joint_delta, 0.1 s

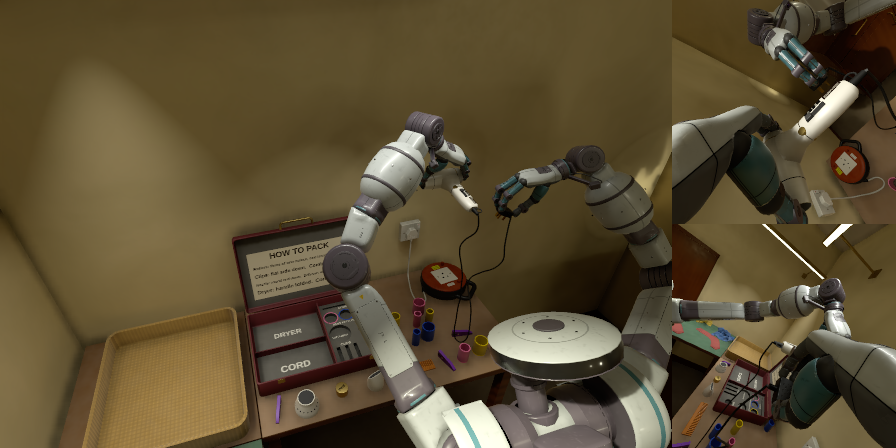R joints 138 61 -55 96 138 -77 -28, 623 -228 558, 9 46 -89, 15 87 47, 41, tips 21 29 153, 31 89 155, 6 92 154. L joints 156 19 -72 68 111 -81 -40, 781 -69 610, 42 0 -91, 1 100 1, 119, tips 21 11 151, 31 -138 149, 6 -136 152. Torso joints 275. Base. Camera -261 557 1249, 80 -21 -57, -27 -96 -3

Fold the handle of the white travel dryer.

R534494499469513487509485t505544483i499469490m501485495 L518448534418479460487494t497463502i498536507m500523502
